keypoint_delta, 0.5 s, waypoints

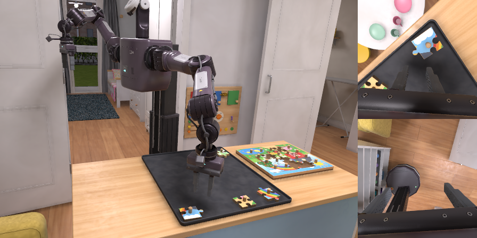R -598 162 1473, 0 100 0, -65 0 76, 110. L 102 468 776, -1 100 1, -92 -1 39, 36. Base. Camera 547, 1 28 96, 100 -5 0

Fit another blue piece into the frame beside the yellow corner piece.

R500500500500500500500500500 L460524464503500498503499498
